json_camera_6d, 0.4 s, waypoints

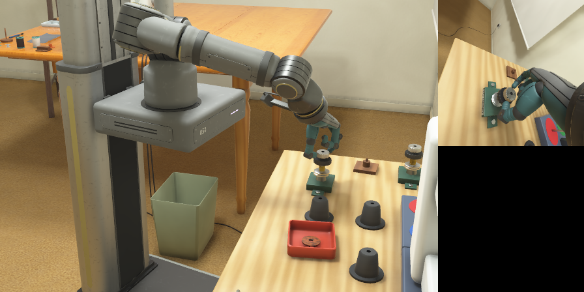R 211 21 1197, 0 92 38, 81 -23 54, 22, tips 13 16 90, 14 63 91, 5 36 55. Base. Camera 544, 0 -92 -38
{"arm": {"position": [0.211, 0.021, 1.197], "rotation": [-0.584, -0.309, 0.751, 0.812, -0.228, 0.538], "gripper": 0.022, "thumb": [0.013, 0.016, 0.090], "index": [0.014, 0.063, 0.091], "middle": [0.005, 0.036, 0.055]}, "base": [0.000, 0.000, 0.000]}

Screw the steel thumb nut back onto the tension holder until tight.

{"arm": {"position": [0.212, 0.022, 1.198], "rotation": [-1.000, 0.001, 0.013, 0.012, -0.381, 0.924], "gripper": 0.025, "thumb": [0.013, 0.014, 0.090], "index": [0.013, 0.065, 0.091], "middle": [0.005, 0.036, 0.061]}, "base": [0.000, 0.000, 0.000]}
